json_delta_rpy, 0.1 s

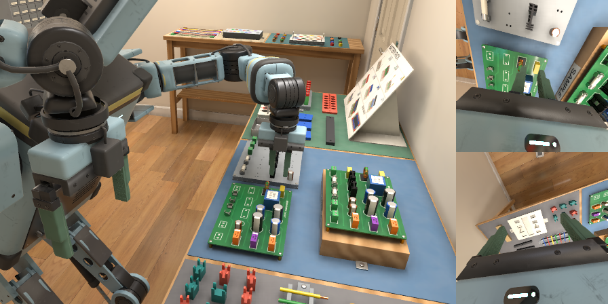R 380 -282 1118, 0 0 -100, 0 100 0, 110. L 523 229 933, 0 0 -100, 99 11 0, 24. Base. Camera 665 -589 1423, -29 83 -47, 94 33 2

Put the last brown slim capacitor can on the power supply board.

{"left": {"position": {"x": 4.6, "y": 19.9, "z": -1.5}}}
